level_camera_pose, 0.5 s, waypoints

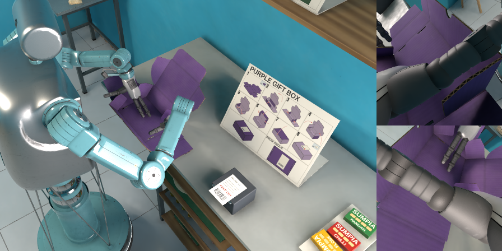R -60 1239 1060, 10 97 -24, -35 26 90, 96, tips 122 1 31, 27 143 97, 1 157 97. L -270 1275 1302, -19 95 23, -66 -30 69, 96, tips 122 -1 31, 27 -144 97, 3 -160 94. Base. Camera 2091, -1 74 67, 100 1 0
R485810515510597476465526590096t500500500i500500500m500500500 L433819575481595523434470569096t500500500i500500500m500500500 B500500500

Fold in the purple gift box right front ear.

R488811494510596475464527589096i501499501m503497504 L431821576475593527436464567096i500497496m500516518 B499500500
